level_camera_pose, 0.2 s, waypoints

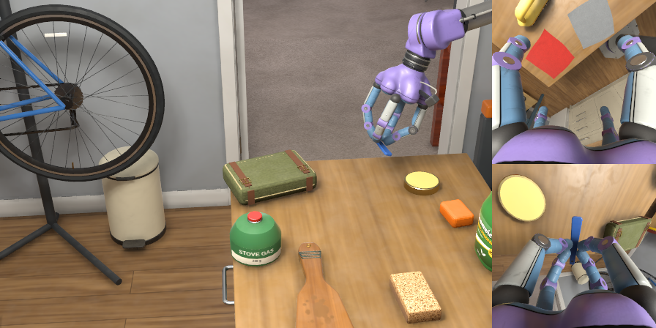R 298 774 1426, -36 93 -11, -85 -28 45, 14, tips 0 -17 176, 17 6 176, 4 17 176, -17 -7 176. L 526 600 487, 0 100 0, -12 0 99, 195, tips 0 110 179, 110 0 179, 0 -110 179, -110 0 179. Camera 885, -2 51 86, 100 3 0
R574693606464593489415472545014t500500500i500500500m500500500r500500500 L631650372500600500488500599195t500500500i500500500m500500500r500500500

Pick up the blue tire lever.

R574695606464593489415472545000t500506497i490494494m496489494r510507494
